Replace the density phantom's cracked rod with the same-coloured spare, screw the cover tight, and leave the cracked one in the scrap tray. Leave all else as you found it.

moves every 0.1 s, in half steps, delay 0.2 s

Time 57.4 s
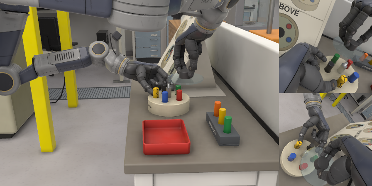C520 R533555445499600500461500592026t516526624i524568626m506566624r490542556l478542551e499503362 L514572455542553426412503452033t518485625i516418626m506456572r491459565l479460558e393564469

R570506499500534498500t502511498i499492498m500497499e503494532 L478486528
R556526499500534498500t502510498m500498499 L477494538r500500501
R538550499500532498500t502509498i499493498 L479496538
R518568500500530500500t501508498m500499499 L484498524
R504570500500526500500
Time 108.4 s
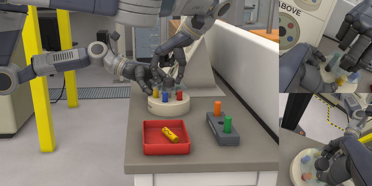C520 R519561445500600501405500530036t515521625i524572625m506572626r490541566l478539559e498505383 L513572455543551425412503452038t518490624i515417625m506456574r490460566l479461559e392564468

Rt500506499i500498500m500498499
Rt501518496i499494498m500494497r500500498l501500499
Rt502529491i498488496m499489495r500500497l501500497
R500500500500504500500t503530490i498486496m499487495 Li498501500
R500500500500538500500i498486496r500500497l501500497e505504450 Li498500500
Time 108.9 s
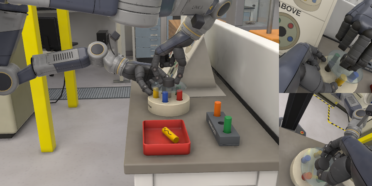C520 R519561445500600500405500530027t515525624i524568625m506567624r490541565l479539559e498505383 L513572455543551425412503452038t518490624i515417625m506456574r490460566l479461559e392564468

R500500500500580500500t503528490r500500497
R500500500502602500500t503525491i499487496m500489496l500500498e496524378
R500500500502604500500t502523493i499489497m500490497r500501497l500500498
R500500500502602502500t502520494i499490497m500491497l500501498e482506400
R500500502502598502500t502517495i498491498m500492497r500501497l500501498
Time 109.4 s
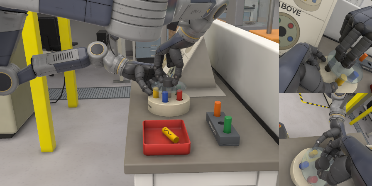C520 R519561445501600500438501578026t515526624i524567625m506566624r490541560l479540555e498507366 L513572455543551425412503452038t518490624i515417626m506456574r490460566l479461559e392564468

R500500502502588500500t502515496i499493498m500493498l500501498
R498500502502580500500t502514497m500494498r500501498e493464456
R498500502500574502500l500501499e500462478
R500500502500570502500t503516496m499493498r500501499 Lt482499498
R500502502500570502500
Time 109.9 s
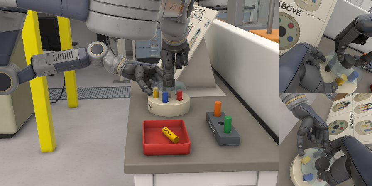C520 R519561445501600500516500599027t514525624i524567625m507567625r490542557l478541552e495504346 L513572455543551425412503452038t518489624i515417626m506456574r490460566l479461559e392564468

R498502502500570500500
R498500502500576500500t504517495i499492498m500492497
R500500502500586500500t505518495
R500502504500594500500
R500500504500600500500i498491498e516520588
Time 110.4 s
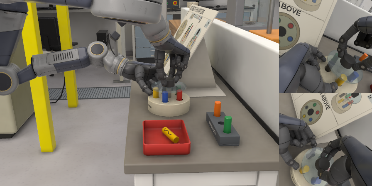C520 R519562445500600500575500567026t514526624i524567625m506567625r490543556l478542551e496500348 L513572455543551425412503452038t518490624i515417626m506456574r490460566l479461559e392564468

R500500504500604502500t504519495
R502500504498606502500e506516606 Li497500499
R500500504498608502500
R500500502498608500500t505518495i499492498e490516604
R500502502498606502500e488492598 Li498501500
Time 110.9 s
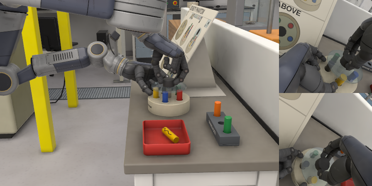C520 R519561445500600501598500479026t514525624i523567625m506567625r490543556l478542551e499506369 L513572455543551425412503452038t518489624i515416625m506456574r490460566l479461559e392564468

R500502502498606502500t506517496i499493498m500493498e488462592
R500502502498588502500e489454574
R500500502498546502500
Rt505515496
R500500500500502502500
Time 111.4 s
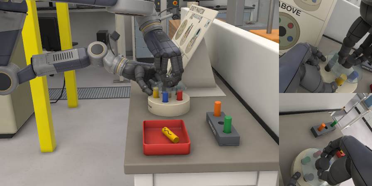C520 R519562445501600500547500411026t514526624i524567625m506567625r490543556l478542551e496501393 L513572455543551425412503452038t518489624i515416625m506456574r490460566l479461559e392564468

Lt482500498
hold
Rt502508498i499496499m500496499
R502500502t500501500i500499500m500499500e500490504
Rt500499500i500501500m500501500e500486506 Li498501500
Rt501498500i500503500m500503500
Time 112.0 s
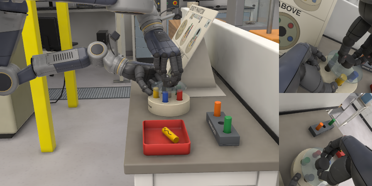C520 R519561445501600500545500411027t515525624i523568625m506567625r490543556l478542551e496501394 L513572455543551425412503452038t518489624i515416625m506456574r490460566l479461559e392564468

Rt501497500i500504500m500504500
Rt501496500i500504500m500505500r500499502l500499501
Rl501498503
Rr500498506l501498505
Rt500497500i500503500m500503500r500499504l500500504
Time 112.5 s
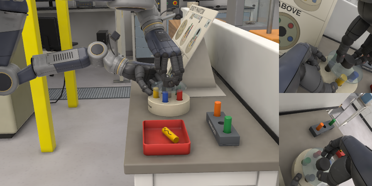C520 R519561445500600500545500411036t515521624i523572625m506572625r490542557l478541551e496499395 L513572455543551425412503452038t518490624i515417625m506456574r490460566l479461559e392564468

Ri500503500l500500502
Rr500500502l500500502
Ri500501500
R500502500500480500500r500500502l500500502 Lt482499498
R500500500500440500500r500500502
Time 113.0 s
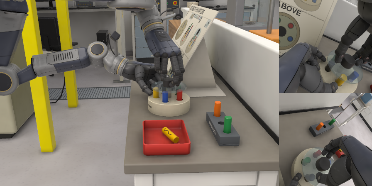C520 R519561445500600500545500411043t515518624i524576625m506576625r490541563l478540557e496499395 L513572455543551425412503452038t518490624i515417625m506456574r490460566l479461559e392564468

R500500500500408500500r500500502l500500501e519476434
R500500498500396500500r500500502l501500501 Li497500500
R498500498500396500500e514468410 Lt482498498
R498500498500396500500
R500500500500396500500e502476402
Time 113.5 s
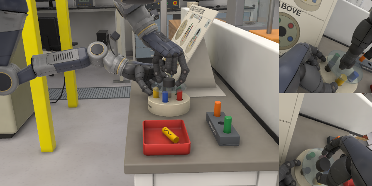C520 R519562445500600500592500460044t515517624i524576625m506576625r490541566l479540559e499495383 L513572455543551426413503452038t518490624i515417625m506456574r490460566l479461559e392564468

R500500500502396500500l500499500e494478400
R500500500502400500500 Le498502500
R500500500502408500500e485482424
R502500500500416502500e487464450 Le498506500
R504498502500428500500
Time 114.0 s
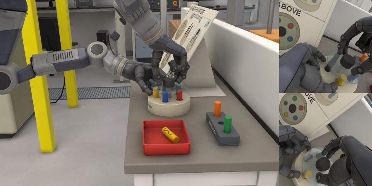C520 R518562445500600500585500552044t515517624i524576625m506576625r490541566l479539559e499489358 L513572455543551426413504452038t518490624i515417625m506456574r490460566l479461559e392563468

R504498502502438500500 Lt482498499i498501500
R502500502502444502500
R504498500502444500500
R504500502500440500500
R502500502500438500500e496590494 Lt482499498
